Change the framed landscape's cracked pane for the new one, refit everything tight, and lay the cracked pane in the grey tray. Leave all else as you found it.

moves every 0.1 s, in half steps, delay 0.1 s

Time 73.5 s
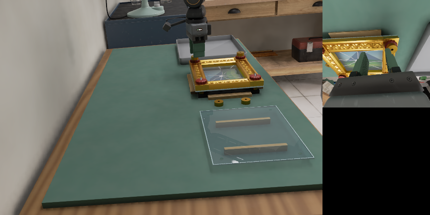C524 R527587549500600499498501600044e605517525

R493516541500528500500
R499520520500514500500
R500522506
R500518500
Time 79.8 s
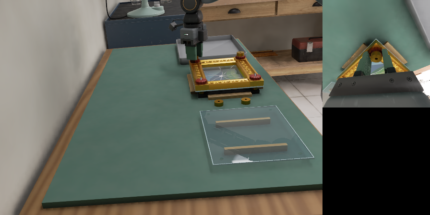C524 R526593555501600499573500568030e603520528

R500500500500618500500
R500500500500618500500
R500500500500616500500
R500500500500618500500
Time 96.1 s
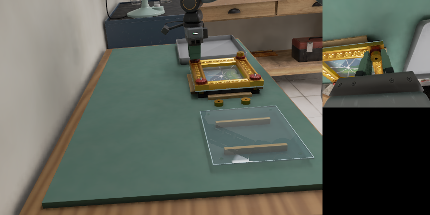C524 R526592555501600500474501597026e603520528

R500500500500382500500
R500500500500382500500
R500500500500380500500
R500500500500382500500
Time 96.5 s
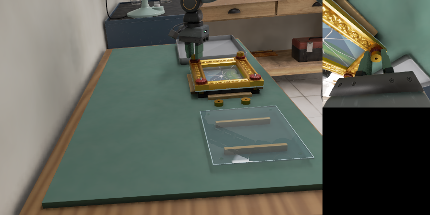C524 R526592555501600500404501530026e603520528

R500500500500384500500
R500500500500382500500
R499500501500382500500
R499500501500382500500
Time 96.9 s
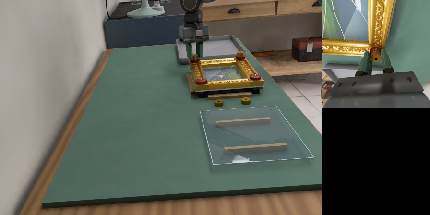C524 R526592555501600499411500454025e603520528

R499500501500382500500
R499502501500384500500
R499502501500382500500
R499502501500382500500
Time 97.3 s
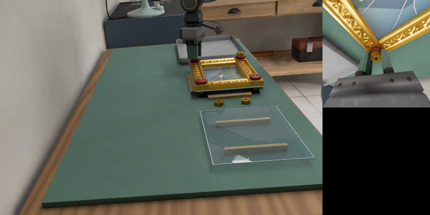C524 R526592555501600499482499402025e603520528

R500502500500382500500
R500502500500382500500
R500502500500382500500
R500502500500384500500
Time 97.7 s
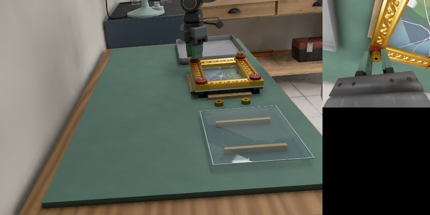C524 R526592555501600499566499425025e603520528

R500502500500384500500
R500502500500382500500
R500502500500382500500
R500502500500382500500
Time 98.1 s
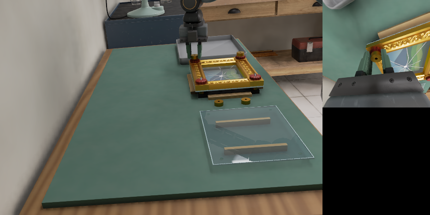C524 R526592555501600499600499503025e603520528

R500502500500380500500
R500502500500380500500
R500502500500390500510
R500502500500432500505
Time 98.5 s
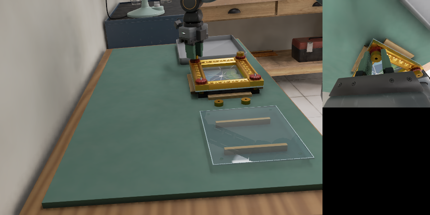C524 R526592555501600499556500583025e603520528

hold
hold
hold
hold
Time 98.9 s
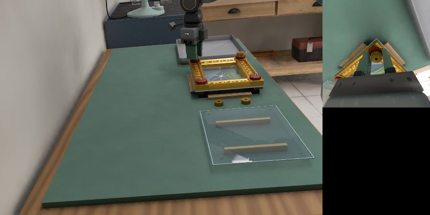C524 R526592555501600499553500585030e603520528

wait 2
R500500500500548500500
R500500500500598500500
R500498500500618500500
R500498500500618500500
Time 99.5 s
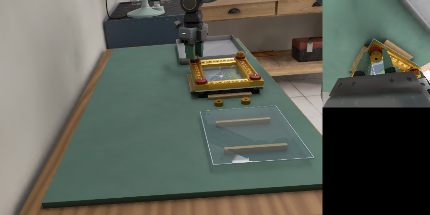C524 R526592555501600499586500551030e603520528

R500498500500618500500
R500500500500616500500
R500500500500618500500
R500500500500618500500
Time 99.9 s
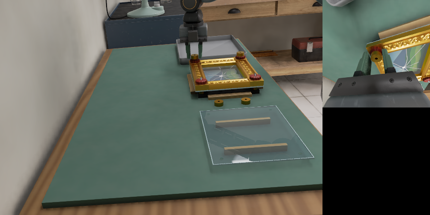C524 R526592555501600499594499465030e603520528

R500500500500620500500
R500500500500618500500
R500498500500616500500
R500498500500610500469
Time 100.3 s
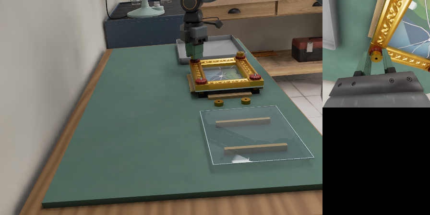C524 R526592555501600499520499402030e603520528

R500500500500568500500
R500500500500524500500
hold
hold
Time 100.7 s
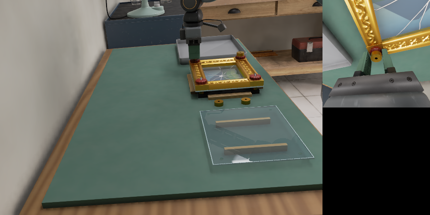C524 R526592555501600500489500401027e603520528

hold
R500500500500492500500
R500500500500450500500
R500500500500406500500
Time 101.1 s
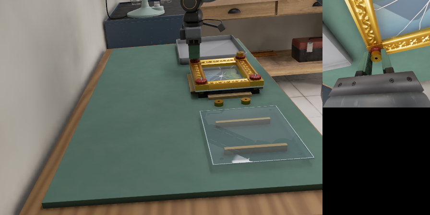C524 R526592555501600500497500400026e603520528

R500500500500388500500
R500500500500386500500
R500500500500384500500
R500500500500382500500
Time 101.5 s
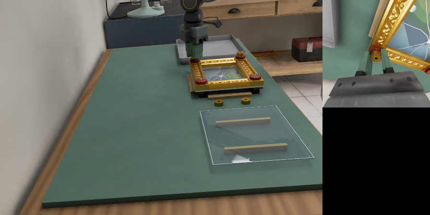C524 R526592555501600499573499431026e603520528

R500500500500384500500
R500500500500384500500
R500500500500384500500
R499500501500386500500
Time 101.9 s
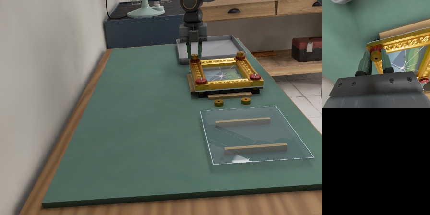C524 R526592555501600499597499524026e603520528

R499500501500384500500
R500500500500392500500
R500496500501432501500
R500492500501476501500
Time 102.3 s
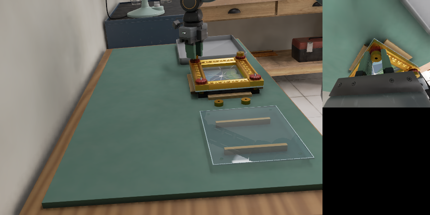C524 R526592555501600499559500581026e603520528

R500488500500496500500
R500490500
R500494500
hold
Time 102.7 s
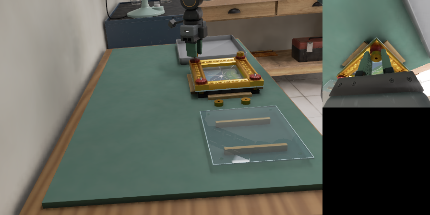C524 R526590555501600499555500583026e604520528

hold
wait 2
R505498509500514500500
R513498521500530500500
R522498537500554500500
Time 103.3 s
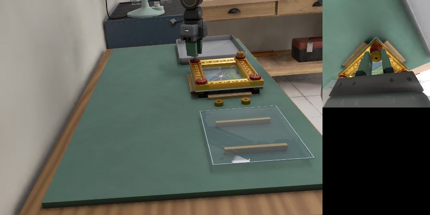C524 R526589556501600499561500579026e604519529

R527500548500574500500
R532500554500584500500
R534504556500586500500
R528516547500572500500
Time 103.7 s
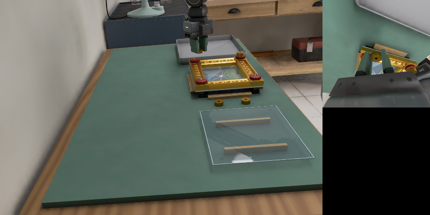C524 R532589567500600499594500534026e608518533

R521534532500552500500
R510552518500530500500
R504562507
R500558500500502500500
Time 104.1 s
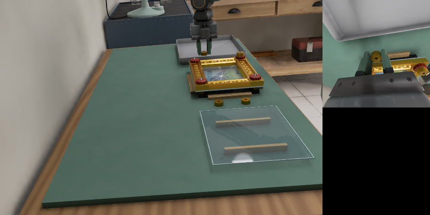C524 R536598573500600499600500500026e607520536

R499544499
R500526500
R500512500
R501504499
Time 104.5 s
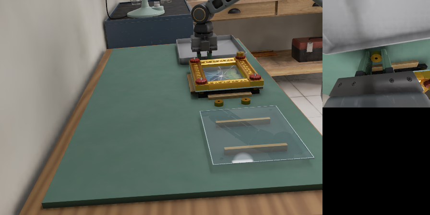C524 R536607573500600499600500500026e605522537

R500502500500500500518
hold
hold
hold
hold
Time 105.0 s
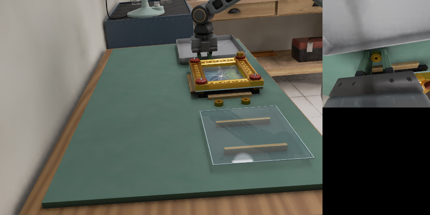C524 R536607573500600499600500500033e605522537

hold
hold
hold
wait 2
R500484500
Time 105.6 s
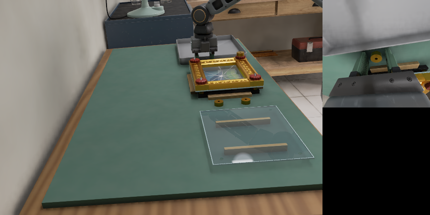C524 R536607573500600499600500500044e605522537

R500466500
R501444499
R501426499500504500500
R503426497500518500500
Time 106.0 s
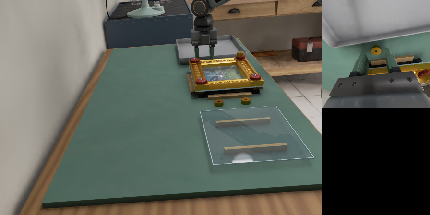C524 R536596573500600499600500499044e608519535

R507440496500538500500
R515466492500564500500
R519484488499586499500
R521496487499596499500
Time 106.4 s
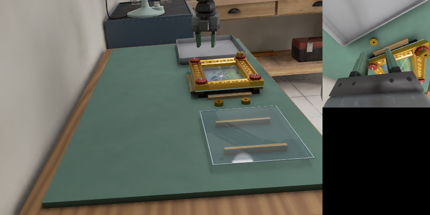C524 R539587571500600499589499455044e612514533

R521500487500600500500
R523500487500602500500
R523500487500602500500
R521500487499602499500
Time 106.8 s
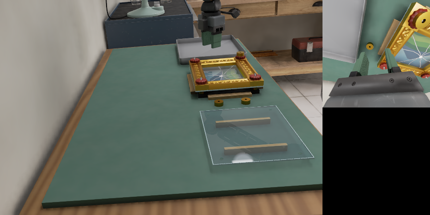C524 R544587568500600500532500405044e616510531

R521500487499602499500
R521500487500602500500
R522500489500602500500
R523500487500602500500
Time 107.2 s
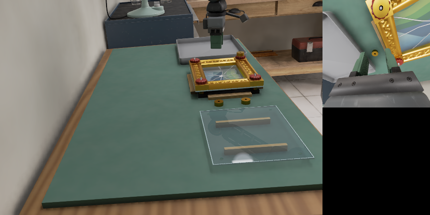C524 R549587565500600499457500410044e620507529

R522500489500604500500
R521498487500600500500
R521500487499600501500
R522500486499602501500
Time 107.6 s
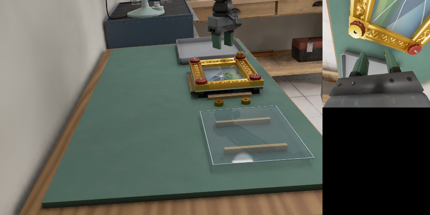C524 R554587563500600500406500467044e624504527

R523500487499602499500
R522500489499602499500
R522500489500604500500
R522498486500602500500
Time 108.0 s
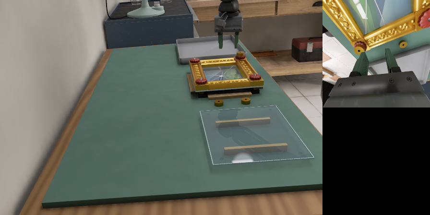C524 R559587560500600499410501543044e628502525

R522500486500602500500
R521500487500604500500
R522500489500602500500
R522500489500598500500
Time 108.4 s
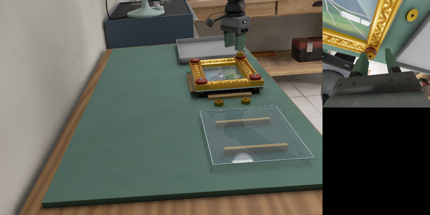C524 R563587557500600500466500594044e632499522

R519502488500594500500
R515508490500572500500
R510516494500548500500
R506520498499526501500
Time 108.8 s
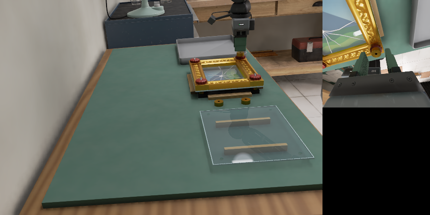C524 R567588555500600500521500598044e634498521

R503522500
R500518500
R500512500
R500506500
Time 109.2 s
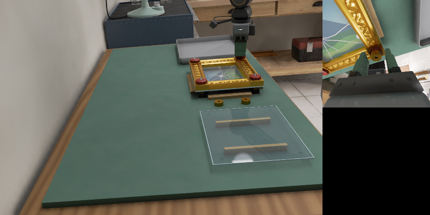C524 R567592555500600499525501597044e633499522

hold
hold
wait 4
R500500500499500499492
R499500501500502497460
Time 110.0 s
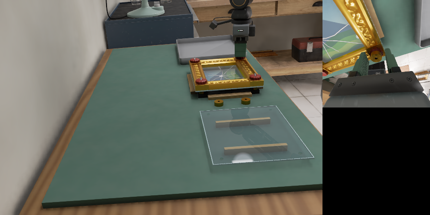C524 R567592555500600499524501597044e633499522

R499500501501502499460
R500500500500500500460
R501500499500500500462
R500500500500500500500
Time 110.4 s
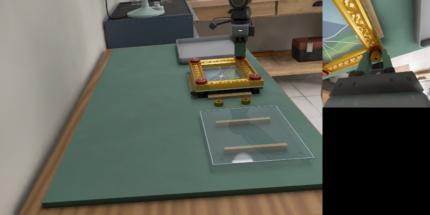C524 R567593555501600499525500597026e632499522

hold
R500500500500492500500
R500500500500454500500
R500500500500412500500
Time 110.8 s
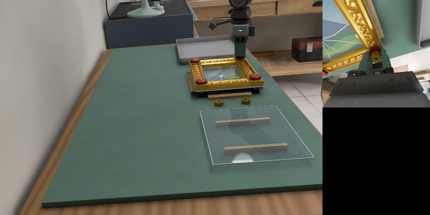C524 R567593555501600499511501599025e632499522

R500500500500392500500
R500500500500390500500
R500500500500390500500
R500500500500390500500
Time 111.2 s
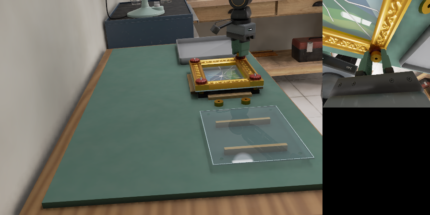C524 R567592555501600499434501575025e632499522

R500500500500390500500
R500500500500390500500
R500500500500390500500
R500500500500390500500
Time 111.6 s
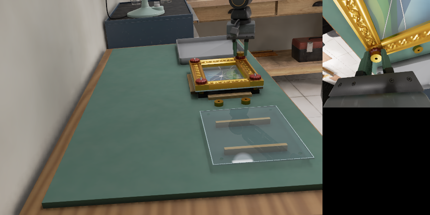C524 R567592555501600499400501502025e632499522

R500500500500390500500
R500500500500390500500
R500502500500390500500
R500502500500390500500
